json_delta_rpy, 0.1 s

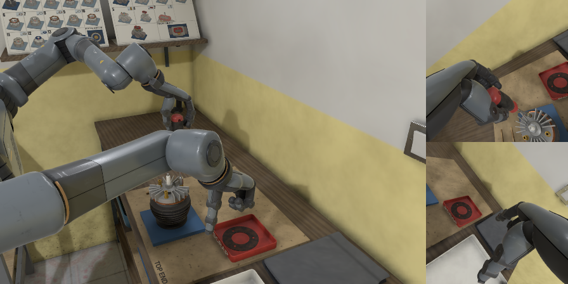R 517 -339 284, 0 1 -100, 94 35 0, 71, tips 17 -13 122, 29 105 124, 6 43 74, -13 40 66. L 548 18 351, -1 0 -100, -98 -18 1, 40, tips 16 -18 124, 26 -75 124, 6 -75 125, -13 -40 67. Base. Camera 223 -862 738, 40 81 -43, 89 -45 -2

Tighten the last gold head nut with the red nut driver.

{"left": {"rotation": {"roll": 0.0, "pitch": -0.1, "yaw": 12.3}, "grip": 0.40, "thumb": {"thumb_x": 0.0, "thumb_y": -1.4, "thumb_z": 0.0}, "index": {"index_x": 0.3, "index_y": 1.6, "index_z": 0.0}, "middle": {"middle_x": 0.0, "middle_y": 2.0, "middle_z": 0.0}}}
